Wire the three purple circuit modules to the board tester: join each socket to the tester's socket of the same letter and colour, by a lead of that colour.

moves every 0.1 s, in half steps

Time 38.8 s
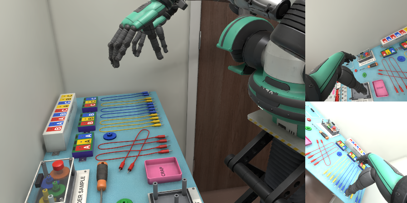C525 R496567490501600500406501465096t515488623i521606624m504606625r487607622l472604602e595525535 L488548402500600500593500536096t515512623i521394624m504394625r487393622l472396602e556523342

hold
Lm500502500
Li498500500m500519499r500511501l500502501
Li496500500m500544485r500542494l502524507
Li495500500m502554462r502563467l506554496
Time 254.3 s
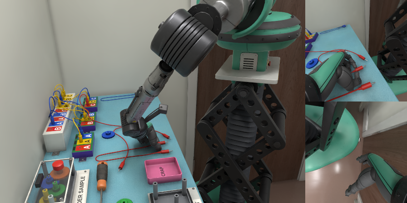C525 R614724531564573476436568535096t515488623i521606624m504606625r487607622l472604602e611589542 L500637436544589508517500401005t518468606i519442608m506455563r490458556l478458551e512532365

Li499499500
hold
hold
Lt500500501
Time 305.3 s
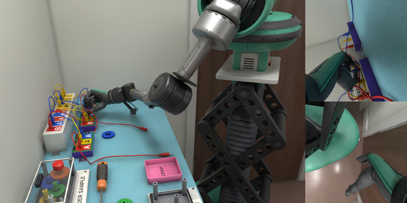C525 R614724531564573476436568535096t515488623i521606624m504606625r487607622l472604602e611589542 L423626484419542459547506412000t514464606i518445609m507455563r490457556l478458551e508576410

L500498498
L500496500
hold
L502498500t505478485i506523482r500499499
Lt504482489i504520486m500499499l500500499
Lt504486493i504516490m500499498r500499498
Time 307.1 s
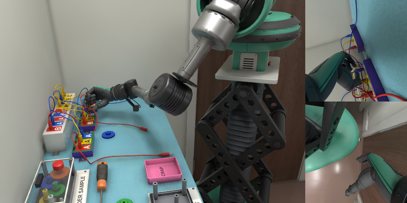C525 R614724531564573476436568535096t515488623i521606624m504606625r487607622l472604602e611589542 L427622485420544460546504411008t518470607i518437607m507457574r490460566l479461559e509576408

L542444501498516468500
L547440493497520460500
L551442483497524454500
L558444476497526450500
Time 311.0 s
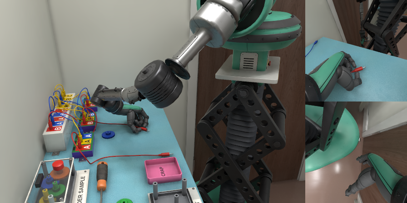C525 R614724531564573476436568535096t515488623i521606624m504606625r487607622l472604602e611589542 L485637462538589475445500416007t518469606i518438607m507457574r490460566l479461559e501564398

Lt499497500i500504500
Lt499498500i500504500
Lt500498500i501504500
Lt500501500i500501500
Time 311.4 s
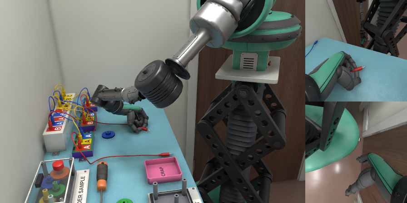C525 R614724530564573476436568535096t515488623i521606624m504606625r487607622l472604602e611589542 L485637462538589475445500416001t518466606i518442608m507457574r490460566l479461559e501564398

Lt500498498i501503498m500500498r500500498l500500499
Lt500495497i501505497m500500497r500500497l500500497
L500502498m500500497r500500497
Lt500496499i500504499m500500497r500500497l501500497
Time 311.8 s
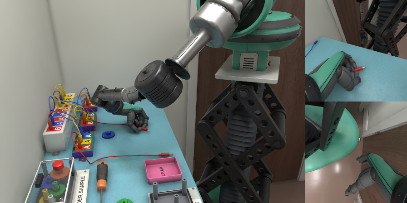C525 R614724531564573476436568535096t515488623i521606624m504606625r487607622l472604602e611589542 L485637462538589475445500416000t518465605i519443607m507457571r490460563l479461557e501564398

Lt500497499i500503499m500500497r500500497
Lt500496499i500504499m500500497r500500497l501499498
Li501505498m500500497r500500497l500500498
Lt500495498m500500497l500500498
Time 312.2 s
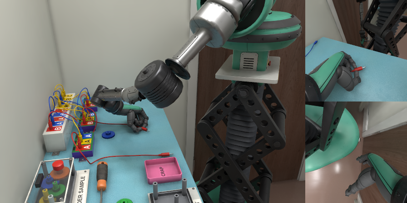C525 R614724531564573476436568535096t515488623i521606624m504606625r487607622l472604602e611589542 L485637462538589475445500416000t518465605i519443607m507456567r490460559l479460554e501564398

L500500498t500494497i501506497m500500497r500499498l500500498
L500490498m500500497l500499498
L500476500500500504500t501495498i501506498m500499498r499499498
L496456500503498512500t501497499i501503499r499499499l500499499e496472466
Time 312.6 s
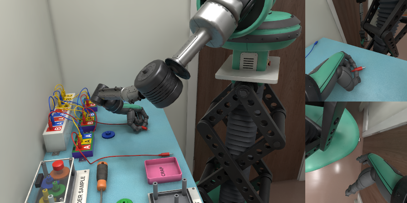C525 R614724530564573476436568535096t515488623i521606624m504606625r487607622l472604602e611589542 L485635462537590475445499417000t518465605i519444607m507456564r490459557l479460552e501563397

L490438499509494519500t500498500l500499500
L480422501512492529500m500500501r500499501l500500501
L468410502516490537500t500497499m500500502
L448406505517488543500r500500501
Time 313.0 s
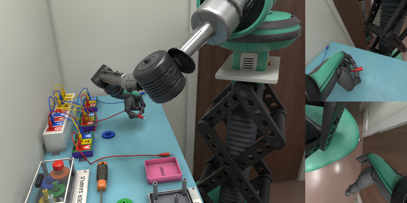C525 R614724531564573476436568535096t515488623i521606624m504606625r487607622l472604602e611589542 L480620463519597484450495414001t517466606i519443608m507456564r490458558l478459552e501554385

L429410507519486545500l501500501
L415422508519486545500t501495498i500504498l501500500
L407432510519488547500m500500499r500499499l500499499
L401444512519488547500t501494497i501505497m500500498
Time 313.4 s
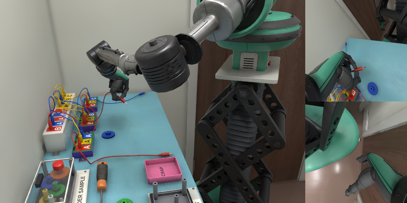C525 R614724531564573476436568535096t515488623i521606624m504606625r487607622l472604602e611589542 L462603465486599498461492408001t518465606i519443608m507456565r490458558l478459552e503544377

L397454513519488547500t501495498i501504498r500499498
L393466513519486549500t501496498r500500499
L389474513519486549500
L387484513521488549500t501495498i501505498e495510510
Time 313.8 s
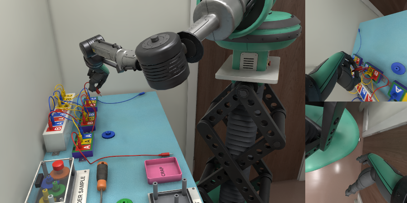C525 R614724531564573476436568535096t515488623i521606624m504606625r487607622l472604602e611589542 L442595468457590506471493405001t518465606i519443608m507456563r490457556l478458552e503543376

L385492514521488549500t501494497i501506497m500499499
L387504515519486549500t501493497l500500499
L389518515519486549500
L403534512517488545500i501507497
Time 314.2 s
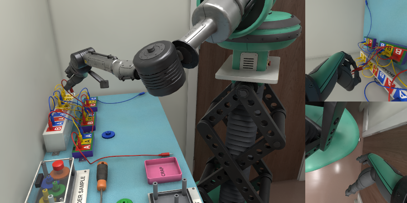C525 R614724530564573476436568535096t515488623i521606624m504606625r487607622l472604602e611589542 L413593471425565513483499402001t518465606i519444608m507455563r490457556l478458551e501550382

L423546511515490539500r500499499
L451554507512492529500
L474554504507494520500e502530528
L490542501503496512500t500494497i500506497e507528520
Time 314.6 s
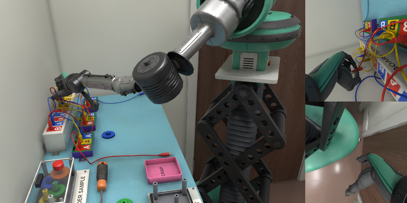C525 R614724531564573476436568535096t515488623i521606624m504606625r487607622l472604602e611589542 L401602473412545513488504401001t518465606i519444608m507455563r490457556l478458551e500558390

L498530500502498506500e511524515
L500516498t500497499i501503499m500500501r500500501l501500501e508514507
L502506500m500501502r500501502
Li501504498l501501502
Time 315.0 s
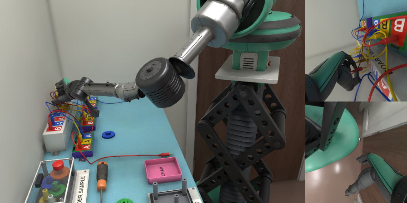C525 R614724531564573476436568535096t515488623i521606624m504606625r487607622l472604602e611589542 L401606473410543512489505401001t518465606i519444608m507455564r490457557l478458551e502561392

Lm500501502
hold
hold
L500504502
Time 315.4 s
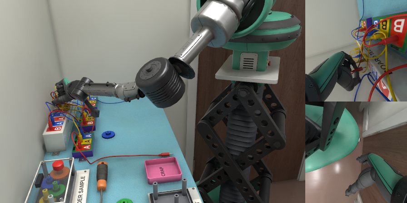C525 R614724531564573476436568535096t515488623i521606624m504606625r487607622l472604602e611589542 L401606473411543512489505401001t518466607i519444608m507456565r490458558l479459552e502561391

L498508502
L500510502
L500508500
L500508500
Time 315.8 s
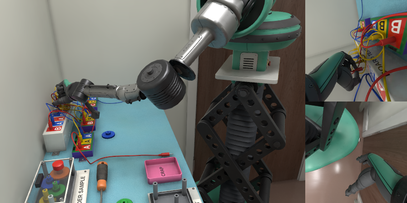C525 R614724531564573476436568535096t515488623i521606624m504606625r487607622l472604602e611589542 L401608473411543512489505401001t518466607i519444608m507456565r490458558l479459552e503563393

L500508500
L500508500
L500504500
hold
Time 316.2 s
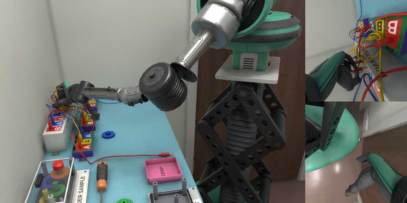C525 R614724531564573476436568535096t515488623i521606624m504606625r487607622l472604602e611589542 L401609473411543512489505401001t517466607i519444608m507456565r490458558l479459552e503565394

hold
hold
L500506498t501493497i501506497m500500501r500501501l500500501
L500514498t501489494i501510494
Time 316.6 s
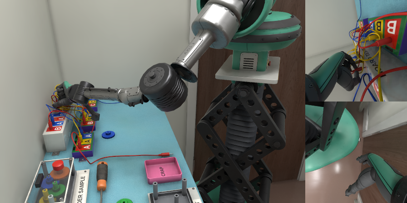C525 R614724531564573476436568535096t515488623i521606624m504606625r487607622l472604602e611589542 L401610473411543512489505401000t517465606i519444608m507456566r490458558l478459553e504565394

L500518496t502486493i502512493m500499499r500500499l500499499
L500522496t502484492i503514491m500499498
L500522496t503482490i504516489m500499498r500499498
L502526498t504481488i504519487m500500498l500500499
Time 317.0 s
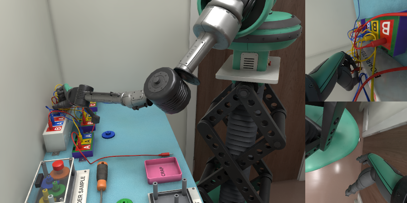C525 R614724531564573476436568535096t515488623i521606624m504606625r487607622l472604602e611589542 L401612473410542513489505401000t516464606i518444608m507455564r490458557l478458552e506569397

L502530498t505479486i505520485
L500530498t505477485i505522484
hold
Lr499499499
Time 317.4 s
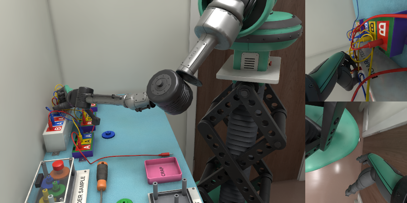C525 R614724530564573476436568535096t515488623i521606624m504606625r487607622l472604602e611589542 L401613472410542513489506401000t515463605i518443608m507455563r490457556l478459551e507571399

L500528498
hold
hold
L500518500
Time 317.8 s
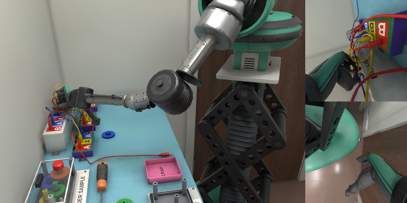C525 R614724530564573476436568535096t515488623i521606624m504606625r487607622l472604602e611589542 L401613472410542513489506401000t514463605i518443608m507455563r489457556l478459551e507571399

L502508500
L502502502
L500496502t506477485i505523483
L502496502
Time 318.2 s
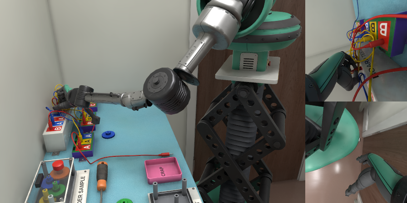C525 R614724531564573476436568535096t515488623i521606624m504606625r487607622l472604602e611589542 L401613472411543512489505401000t516463606i519443608m507455563r489457556l478459551e506569397

hold
Lt504480487i504520486m500500499l500499499
Lt503484490i503517489m500499498r500499498
Lt503486492i503514491
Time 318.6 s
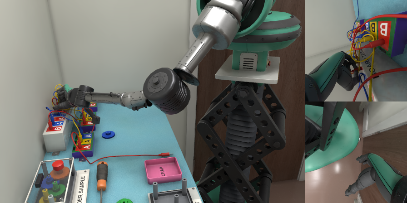C525 R614724531564573476436568535096t515488623i521606624m504606625r487607622l472604602e611589542 L401613473411543512489505401000t516464606i519444609m507454561r490456555l477458550e506569396

Lt503490495i502510494m500500502r500501501l501501501
Lt502499499i500500497m500501506r500502503l502503504
Lt501505500i499493499m499501509r500503507l501503509
Lt501506500i498493499
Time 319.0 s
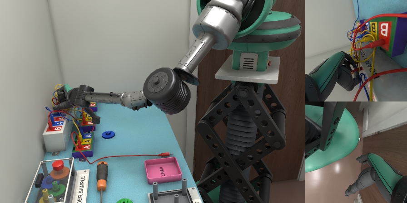C525 R614724530564573476436568535096t515488623i521606624m504606625r487607622l472604602e611589542 L401613473411543513488505401004t517467606i518440607m506456569r490459560l478461556e506568396

L500500500t501505501i499493501m500500506
Lt500503500i499498500m500500502r500500502
Lt500501500m500500502r500500502
L502498500t500499500i500501500r500500502
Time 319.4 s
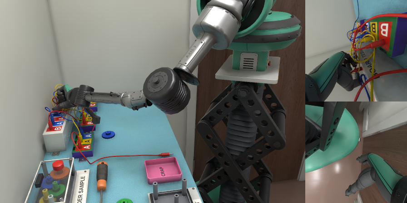C525 R614724531564573476436568535096t515488623i521606624m504606625r487607622l472604602e611589542 L401613473411543512489505401010t518471606i518436608m506456573r490459563l478461559e506568396

L514490499t500499500r500500502
L526484500m500501501r500500502
L532482506502500494500e496472468
L526480508505498490500e511498485
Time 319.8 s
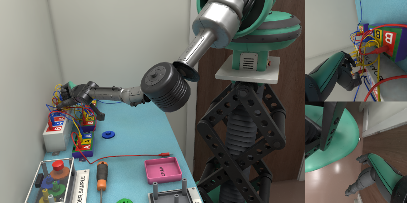C525 R614724530564573476436568536096t515488623i521606624m504606625r487607622l472604602e611589542 L406610473412545513489506401008t518470606i518436608m506457574r490459565l478461559e505563391

L521482509505496490500m500500501e522520497
L520482507503494490500e528528504
L520482507503494490500
L523480512503494488500
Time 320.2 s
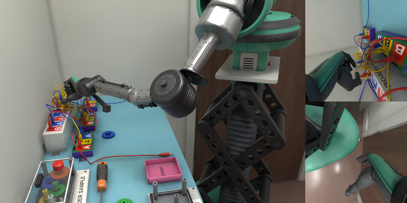C525 R614724531564573476436568535096t515488623i521606624m504606625r487607622l472604602e611589542 L410606475414550511492509401008t517469606i518436608m506457574r490459566l478461559e510568391

L544472533508490476500
L566464556510486465500
L581464573513480457500
L585472584513478455500
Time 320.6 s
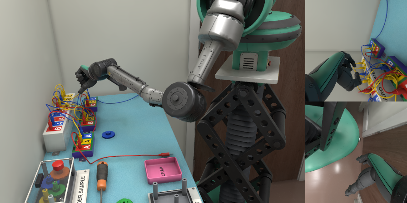C525 R614724530564573476436568535096t515488623i521606624m504606625r487607622l472604602e611589542 L425600487430571507507517402008t517470606i518436608m506457574r490459566l478461559e518578400

L584482590515480453500
L582492592515480453500
L582500592515480451500
L584506594515480451500e517516581
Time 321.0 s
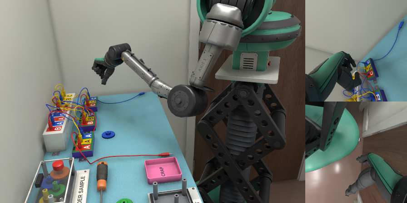C525 R614724531564573476436568535096t515488623i521606624m504606625r487607622l472604602e611589542 L444600507457590507529521407008t517470606i518436608m506457574r490459566l478461559e522585418

L584512594515482453500e496502556
L582520594515482453500e483494539
L578530589515482453500e476490528
L576536589515480453500e472486524
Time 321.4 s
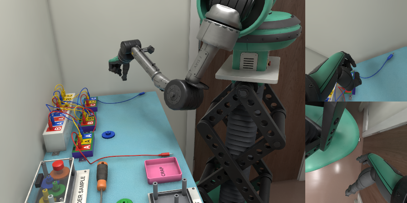C525 R614724531564573476436568535096t515488623i521606624m504606625r487607622l472604602e611589542 L462605526488598514548518414008t517470606i518436608m506457574r490459566l478461559e520585428

L575548585515480453500e469484520
L573556581515482453500e473484520
L564568570515482455500e477488519
L550572557515484457500e481488519
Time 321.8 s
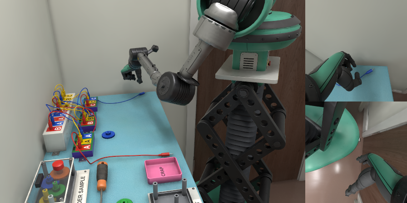C525 R614724531564573476436568535096t515488623i521606624m504606625r487607622l472604602e611589542 L478618543517596523563507423008t517470606i518436608m506457574r490459566l478461559e515582433

L534572538512486465500e489492513
L519562521510488473500e501498512
L509548511507492482500
L504534504505496490500
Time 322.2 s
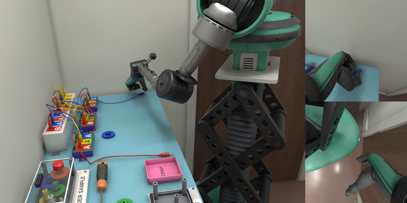C525 R614724531564573476436568535096t515488623i521606624m504606625r487607622l472604602e611589542 L482629548531590530569500428008t517470606i518436608m506457574r490459566l478461559e514581436

L500516500
hold
hold
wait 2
L496508502
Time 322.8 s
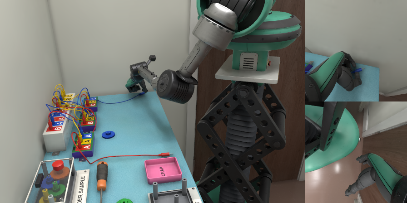C525 R614724531564573476436568535096t515488623i521606624m504606625r487607622l472604602e611589542 L482631548532589531570500428008t517470606i518436608m506457574r490459566l478461559e515581436

L494516506500502500500
L494524506500504500500
L496526506500504500500
L496522502
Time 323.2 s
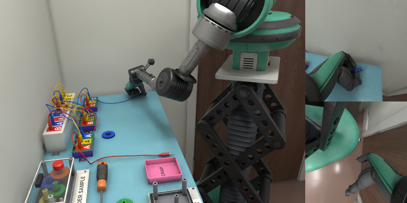C525 R614724531564573476436568535096t515488623i521606624m504606625r487607622l472604602e611589542 L481636549533589530568500427008t517470606i518436608m506457574r490459566l478461559e514581439

L498514500500502500500
L500506500
hold
hold
L500502500
L500504500
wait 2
